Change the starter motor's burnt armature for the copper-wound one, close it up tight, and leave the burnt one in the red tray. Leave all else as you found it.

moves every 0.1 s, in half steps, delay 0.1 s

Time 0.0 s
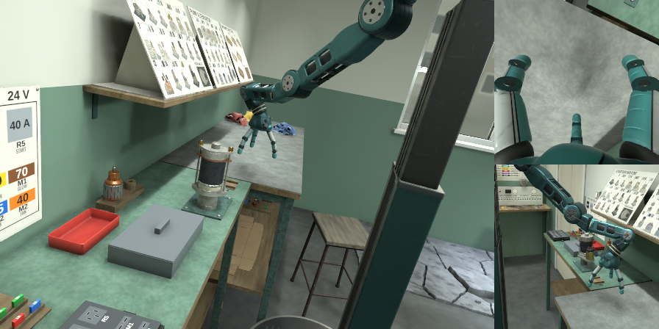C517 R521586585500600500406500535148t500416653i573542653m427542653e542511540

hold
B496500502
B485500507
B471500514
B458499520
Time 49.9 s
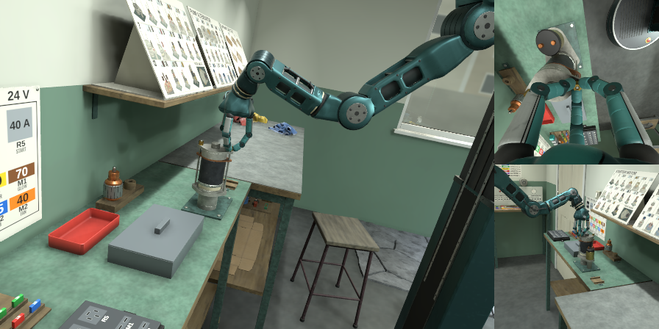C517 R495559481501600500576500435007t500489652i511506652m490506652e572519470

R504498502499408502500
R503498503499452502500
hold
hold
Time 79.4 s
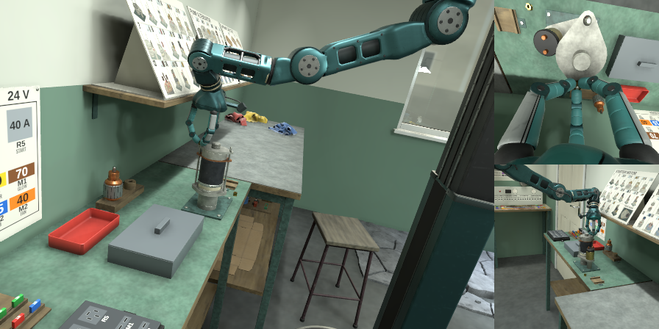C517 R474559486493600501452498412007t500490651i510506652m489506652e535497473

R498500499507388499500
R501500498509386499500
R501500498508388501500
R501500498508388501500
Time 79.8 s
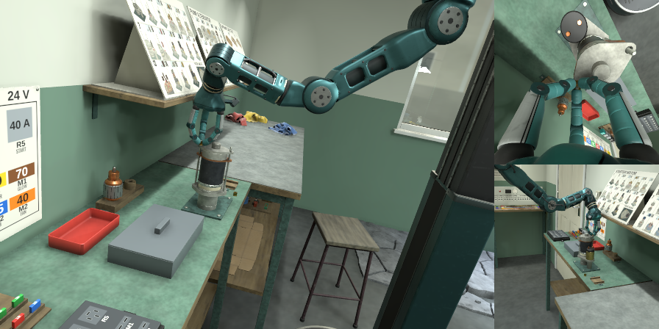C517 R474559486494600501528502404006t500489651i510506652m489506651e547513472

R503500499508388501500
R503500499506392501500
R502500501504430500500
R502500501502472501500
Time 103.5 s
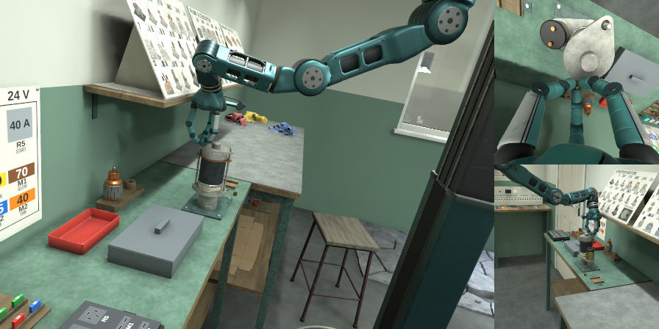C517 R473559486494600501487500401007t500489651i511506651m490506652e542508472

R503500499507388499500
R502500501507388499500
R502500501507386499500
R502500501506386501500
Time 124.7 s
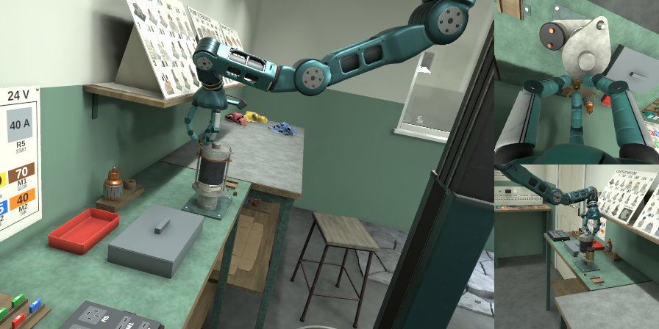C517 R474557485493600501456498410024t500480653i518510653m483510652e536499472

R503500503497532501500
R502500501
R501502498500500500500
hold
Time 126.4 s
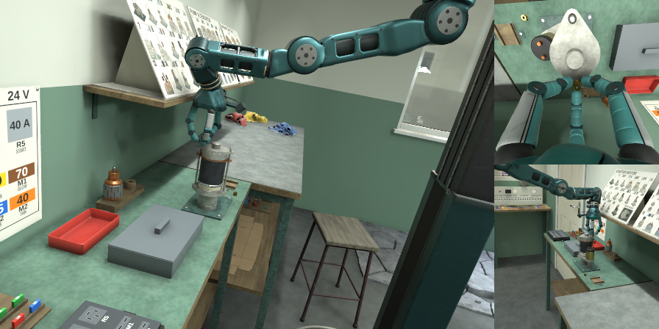C517 R474558486493600501432496427014t500486653i513508653m486508653e531489474

Rt500506500i495497500m505497500
Rt500499500i499500500m505497500
Rt500504497i493496496m506497496
Rt500514492i482490488m517490488
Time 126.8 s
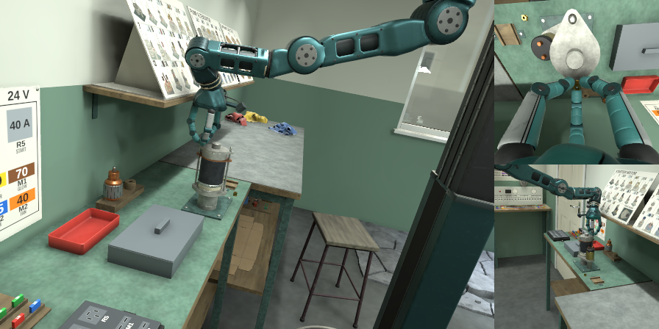C517 R474558486493600501432496427011t500487653i512507654m488507654e531489474

Rt500518490i478487485m520488485
Rt500516491i480488486
R499498502500482500500m519489487
R499498502503450499500
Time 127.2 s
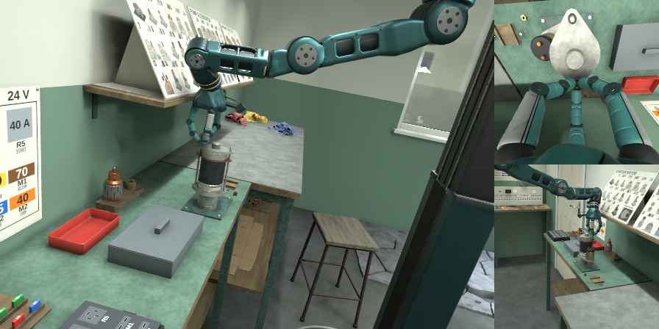C517 R474558486493600501435496424007t500489652i511506652m489506652e532491474

R500498500506420501500t500515492
R500498500507402499500t500516491i479488485m520488486
R500498500507392499500t500518489i477486483m523487483
R500500500509388499500t500520488i474485481m525485481
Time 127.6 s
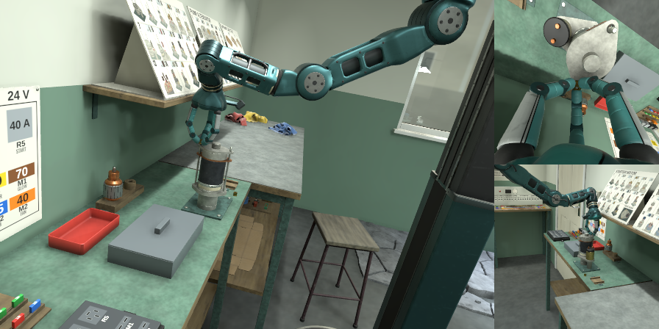C517 R474558486494600500498500400007t500489652i511506652m489506652e542508472

R502498501508388501500t500521487i473484479m526485480
R502498501509388499500
R502498501509386499500
R502498501507386499500
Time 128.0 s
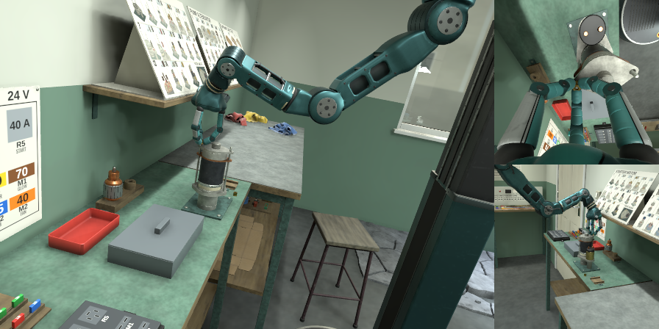C517 R473558486494600501572505431007t500489652i510506652m490506652e553520474

R502498501504408500500
R502498501502452501500
hold
hold
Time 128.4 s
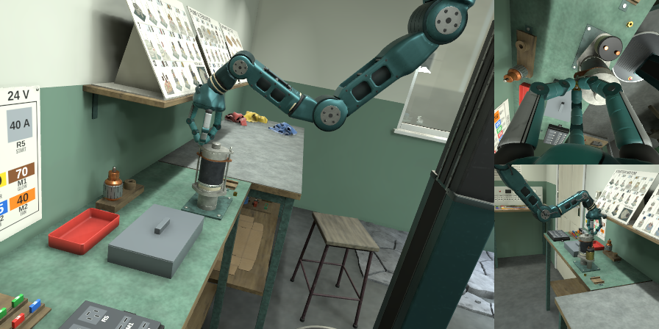C517 R473558486493600501594507467007t500489652i510506652m490506651e557523477

R502498501499506502500t500516491i481488487m519489487
R502496501499512502500t500506497i492495496m508495496
R502496501498510499500t500499500i501500500m499500500
R502496501498512499500t500499500
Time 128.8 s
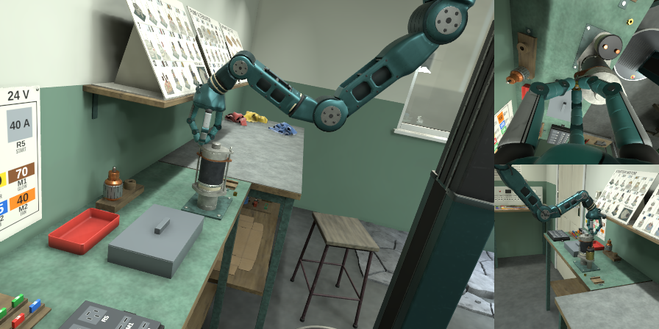C517 R473558486493600501592507462009t500487652i511506652m489507652e556523477

R502494501498532499500t500499499i501501499m499501499
R500496500497556501500t500498499i502501499m499501499
R500498500496582500500t500495499i505503500m496502499
R501500498493602501500t500494500m495503500
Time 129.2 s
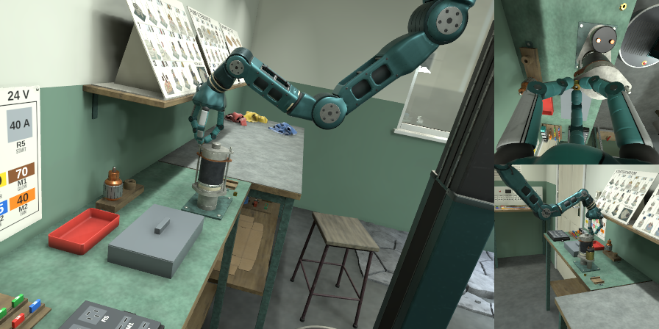C517 R474557486493600501571505429015t500484651i513508651m486508652e553520475

R498500499493612501500t500496501i504502501
R498500499493612501500t500498501m498501501
R498498499493612501500i502501501
R500498500494610499500
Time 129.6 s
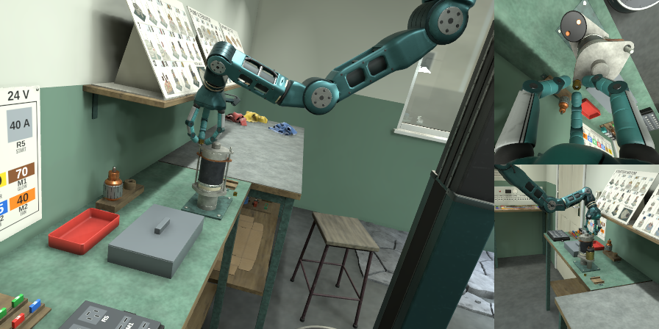C517 R474558486493600501506501400023t500480652i517510652m482510652e546512472

R500500500494598499500
R499504502494586499500
R499504502496572500500
R501500503497542501500
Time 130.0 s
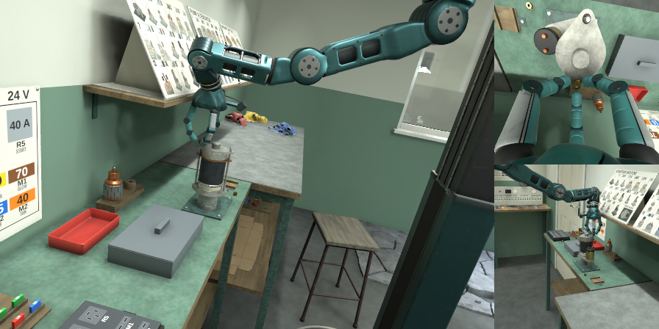C517 R473558486493600501441497420024t500480652i517510653m482510652e534495473

R502500501
hold
hold
Rt500503500i497498500m503498500
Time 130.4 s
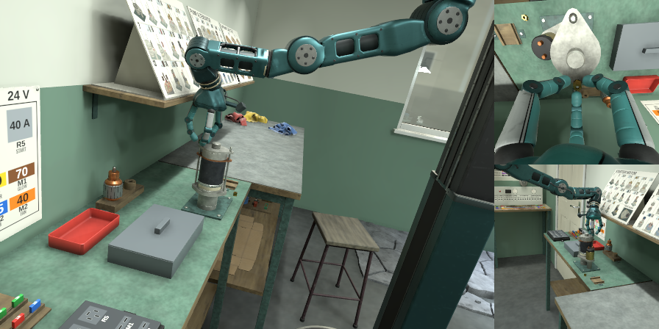C517 R474558486493600501432496427024t500480652i517510653m482510652e531489474

Rt500505500i495497500m504498500
Rt500505500m504498500
Rt500505500i495497500m504497500
Rt500505500i497498500m504497500
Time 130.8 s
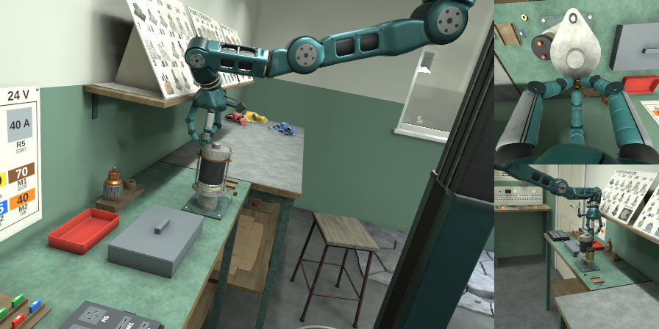C517 R474558486493600501432496427014t500485652i513508653m486508653e531489474

Rt500505500i499500499m504497500
Rt500500499m502499500
Rt500509495i486492492m512493493
Rt500515491i477487486m519489486
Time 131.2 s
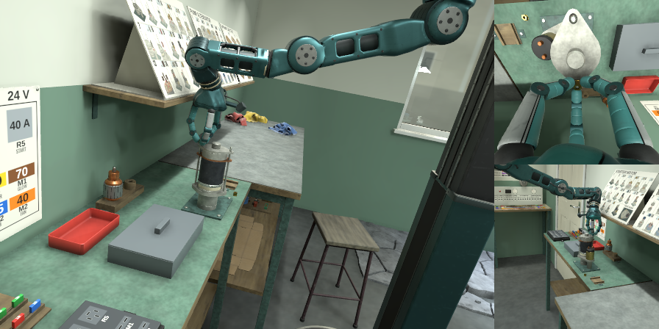C517 R474558486493600501432496427010t500488652i513507653m489507653e531489474

Rt500516491i477487485m520488485
R500500500500496500500i479488487m519489487
R500498500502476501500
R500498500503450499500
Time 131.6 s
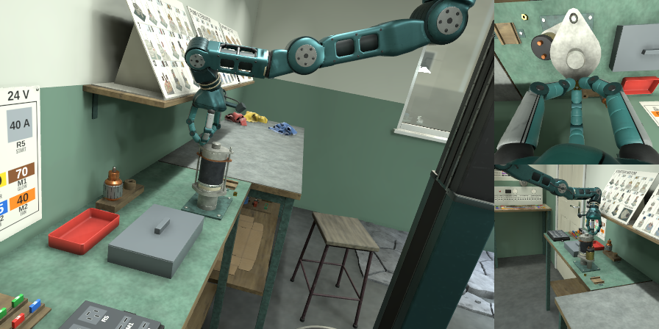C517 R474558486493600501437496422007t500489651i511506652m490506652e532492474

R500500500505420498500
R500500500507400499500
R501500498508392501500t500516491i478487485m520489486
R503500499508390501500t500518490i475486483m523487484
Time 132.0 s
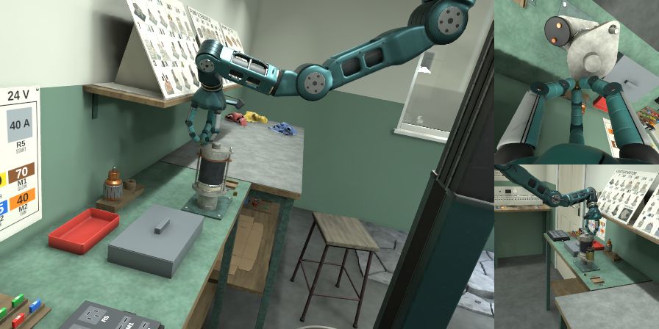C517 R473558486494600500490500401007t500489651i511506652m490506652e539504472

R502500501509390499500t500520488i473484480m525486481
R502500501507398499500t500521487i472484479m526485479
R502496501504424500500
R502494501504452500500
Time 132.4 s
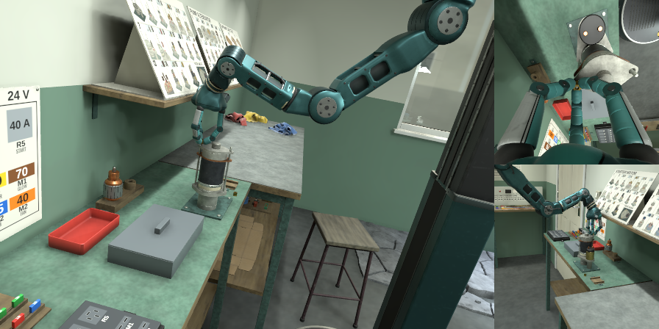C517 R473558486494600501561505421007t500489651i511506652m490506651e551518473

R500496500502476501500
Rt500518490i476486483m523487484
Rt500514492i480488487m519489488
hold
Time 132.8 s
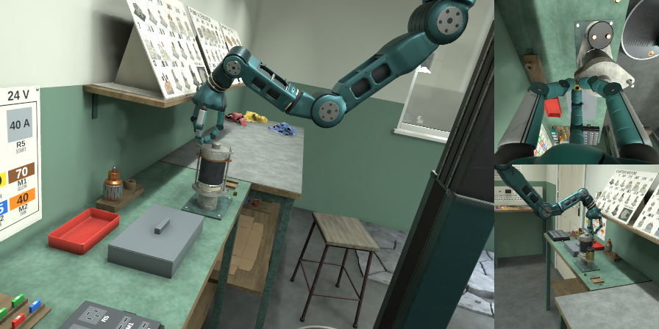C517 R473557486493600501573506432007t500489651i511506652m490506651e553520475

hold
R502496501m519489487
R504488502
R511478505500504500500
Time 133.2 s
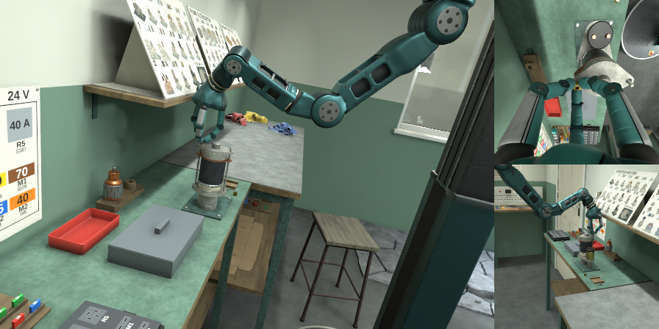C517 R474557486493600501573506432007t500489651i511506652m490506652e553520475

R523470512500512500500
R543470523500522500500
R561476535498534499500
R576494541499544497500t500517491i477486484m522488485
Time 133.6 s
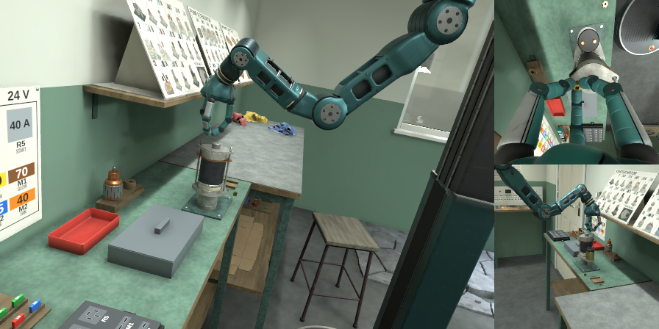C517 R482550490493600502561506421007t500489651i511506652m490506652e557523476

R585510541501548498500t500519489i474485481m524486482
R589522540501548498500t500521487i472483478m527485479
R589528540501546498500
R586530537501546498500i472483479
